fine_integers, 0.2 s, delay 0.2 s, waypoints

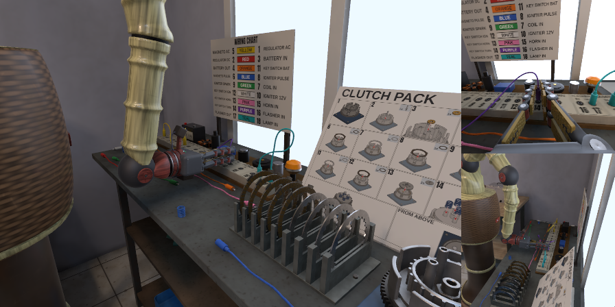R 585 -83 72, 99 8 -11, 8 -100 1, 11. Camera 104 -704 330, 59 74 -31, 77 -63 -3
58459,-8335,7211,-22969,-1047,-20650,1135

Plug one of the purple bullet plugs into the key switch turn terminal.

58080,-8189,5795,-23004,-1038,-20622,0
